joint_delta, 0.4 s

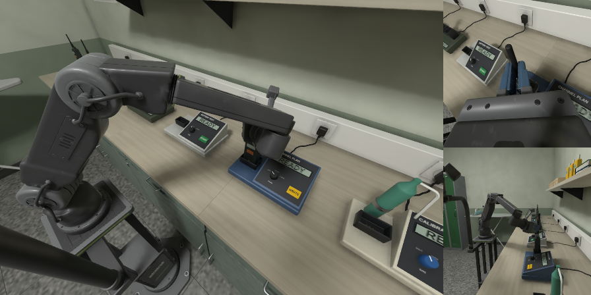R joints 45 38 73 71 78 -109, 481 -264 223, 71 60 -37, 64 -77 0, 8. Camera 84 -449 530, 56 45 -70, 63 -78 0

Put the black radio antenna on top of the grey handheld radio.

R500504502501499497492
